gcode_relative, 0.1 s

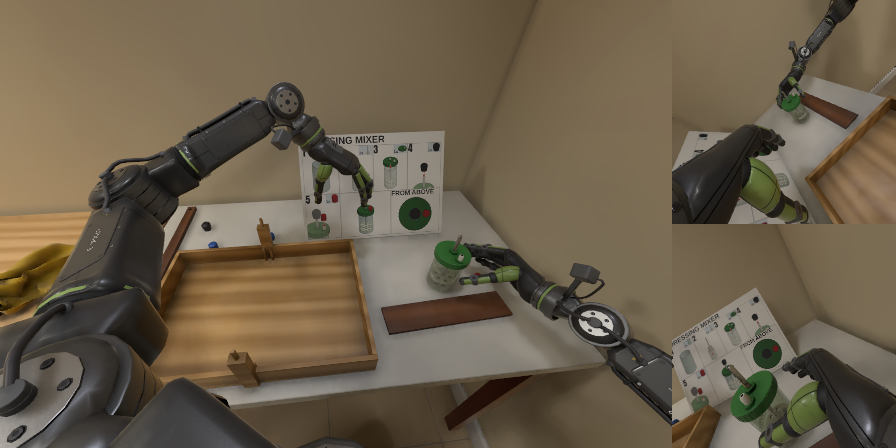R 564 -56 87, -2 93 -38, 100 4 5, 92, tips 15 -8 124, 21 97 127, 4 101 125, -13 101 122, -28 101 104. L 505 243 202, -1 -4 -100, -38 93 -3, 89, tips 15 5 124, 21 -98 126, 4 -99 125, -13 -99 122, -27 -98 106. Base. Head 28 41. Camera 97 40 524, 67 36 -66, 47 -88 0

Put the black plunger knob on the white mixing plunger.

T1 G91 G1 X1.6 Y-2.9 Z-0.9 A-3.8 B-0.6 C0.9 S92.0
T2 G91 G1 X-4.9 Y23.9 Z-0.2 A0.1 B0.1 C3.5 S89.2
